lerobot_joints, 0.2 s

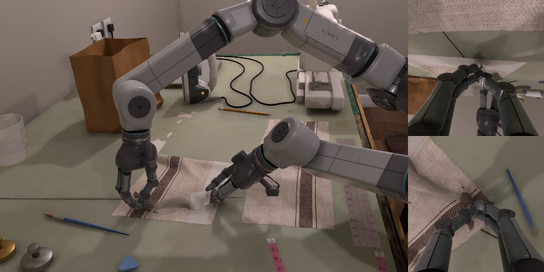R joints -20 144 4 70 -29 58 167, 741 -471 24, 12 0 -99, 99 4 12, 0, tips 0 -7 146, 12 5 147, -12 6 147. L joints 121 -15 -105 84 54 -43 -19, 590 -385 29, 40 -62 -67, 80 59 -7, 0, tips 0 5 147, 12 -4 147, -12 -5 148. Torso joints 66. Camera 1016 283 564, -47 -76 -44, -83 55 -6
{"right_j1.pos": -20.0, "right_j2.pos": 143.9, "right_j3.pos": 3.5, "right_j4.pos": 69.8, "right_j5.pos": -29.5, "right_j6.pos": 58.3, "right_j7.pos": 166.7, "right_grip.pos": 0, "right_thumb_x.pos": 0.0, "right_thumb_y.pos": -7.1, "right_thumb_z.pos": 146.2, "right_index_x.pos": 11.5, "right_index_y.pos": 5.1, "right_index_z.pos": 147.5, "right_middle_x.pos": -11.5, "right_middle_y.pos": 5.7, "right_middle_z.pos": 147.0, "left_j1.pos": 120.6, "left_j2.pos": -14.8, "left_j3.pos": -105.3, "left_j4.pos": 84.5, "left_j5.pos": 53.9, "left_j6.pos": -42.7, "left_j7.pos": -19.3, "left_grip.pos": 0, "left_thumb_x.pos": 0.0, "left_thumb_y.pos": 5.0, "left_thumb_z.pos": 146.5, "left_index_x.pos": 11.5, "left_index_y.pos": -4.0, "left_index_z.pos": 147.4, "left_middle_x.pos": -11.5, "left_middle_y.pos": -4.5, "left_middle_z.pos": 147.6, "t1.pos": 66.0}

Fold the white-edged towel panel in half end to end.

{"right_j1.pos": -20.0, "right_j2.pos": 143.9, "right_j3.pos": 3.5, "right_j4.pos": 69.8, "right_j5.pos": -29.5, "right_j6.pos": 58.2, "right_j7.pos": 166.7, "right_grip.pos": 0, "right_thumb_x.pos": 0.0, "right_thumb_y.pos": 8.4, "right_thumb_z.pos": 138.6, "right_index_x.pos": 11.5, "right_index_y.pos": -7.3, "right_index_z.pos": 141.7, "right_middle_x.pos": -11.5, "right_middle_y.pos": -5.5, "right_middle_z.pos": 141.7, "left_j1.pos": 118.2, "left_j2.pos": -14.3, "left_j3.pos": -103.3, "left_j4.pos": 84.4, "left_j5.pos": 52.7, "left_j6.pos": -44.6, "left_j7.pos": -12.3, "left_grip.pos": 0, "left_thumb_x.pos": 0.0, "left_thumb_y.pos": -7.6, "left_thumb_z.pos": 140.7, "left_index_x.pos": 11.5, "left_index_y.pos": 5.8, "left_index_z.pos": 143.1, "left_middle_x.pos": -11.5, "left_middle_y.pos": 5.6, "left_middle_z.pos": 142.5, "t1.pos": 66.0}
